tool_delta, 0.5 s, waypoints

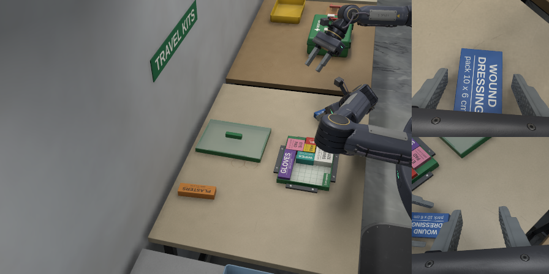R 345 952 1556, -59 70 -40, -56 0 83, 46. L 389 1081 1422, -31 73 61, 89 0 46, 80. Base. Camera 1117, -4 63 77, 100 6 0

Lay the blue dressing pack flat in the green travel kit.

R500500499 L497500503500500500475 B500500500
